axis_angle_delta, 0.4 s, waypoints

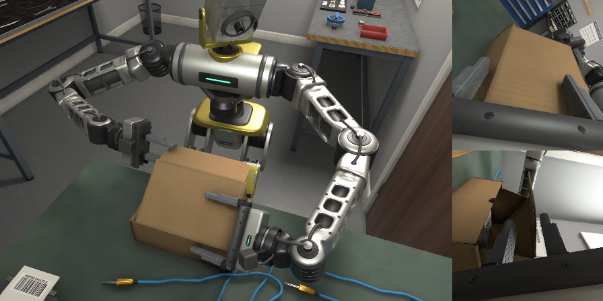R 399 -33 999, 18 98 5, -37 2 93, 34. L 538 97 969, -21 -96 -20, -77 4 64, 100. Base. Camera 874 210 1495, -72 -16 -68, -26 96 4

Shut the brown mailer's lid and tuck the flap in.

right position: -0.7 -2.4 0.4; rotation: -0.94 0.08 0.32 2.2; gripper: 4.9
left position: 0.0 0.0 0.0; rotation: 0.30 -0.95 0.09 0.1
